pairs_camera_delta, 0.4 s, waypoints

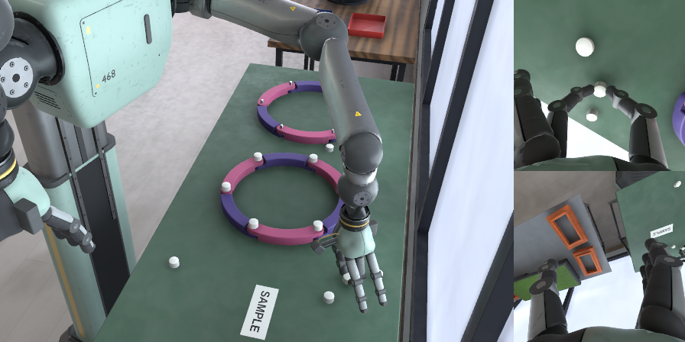R -269 120 641, -1 78 63, 52 -53 67, 126, tips 0 -75 145, 23 74 147, 0 74 147, -23 74 147. L 196 223 1179, 2 82 57, -39 -52 76, 16, tips 0 19 145, 23 -98 133, 0 -15 146, -23 -97 134. Base. Camera 934, 1 -78 -62

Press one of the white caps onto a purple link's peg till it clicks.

R: position x=+0 y=+0 z=+0 rotation rx=-0.1 ry=+0.0 rz=+0.0 | L: position x=+2 y=-56 z=-15 rotation rx=+0.1 ry=-0.3 rz=-0.4 grip=-15 thumb thumb_x=+0 thumb_y=-12 thumb_z=-4 index index_x=+0 index_y=+10 index_z=+7 middle middle_x=+0 middle_y=+18 middle_z=-8 ring ring_x=+0 ring_y=+9 ring_z=+6 | base forward=+0 left=+0 turn_left=+0.0
